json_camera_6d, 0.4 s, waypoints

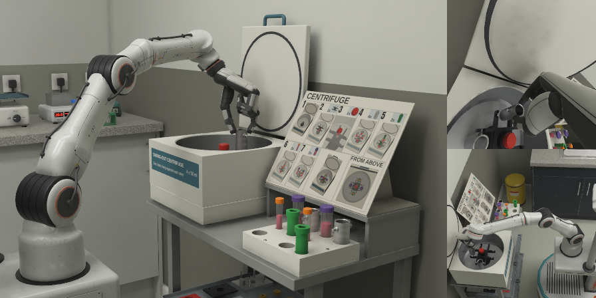R 57 -68 1880, 1 100 5, 100 -2 10, 17, tips 21 41 176, 22 94 178, 9 64 89, -15 61 80, -31 60 72. Base. Camera 531, 0 -98 -19
{"arm": {"position": [0.057, -0.068, 1.880], "rotation": [-0.097, -0.047, 0.994, 0.995, -0.017, 0.096], "gripper": 0.017, "thumb": [0.021, 0.041, 0.176], "index": [0.022, 0.094, 0.178], "middle": [0.009, 0.064, 0.089], "ring": [-0.015, 0.061, 0.080], "little": [-0.031, 0.060, 0.072]}, "base": [0.000, 0.000, 0.000]}

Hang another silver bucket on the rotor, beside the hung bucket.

{"arm": {"position": [0.057, -0.009, 1.891], "rotation": [-0.096, -0.049, 0.994, 0.995, -0.018, 0.095], "gripper": 0.002, "thumb": [0.022, 0.051, 0.173], "index": [0.023, 0.084, 0.175], "middle": [0.009, 0.063, 0.089], "ring": [-0.015, 0.061, 0.080], "little": [-0.030, 0.059, 0.073]}, "base": [0.000, 0.000, 0.000]}
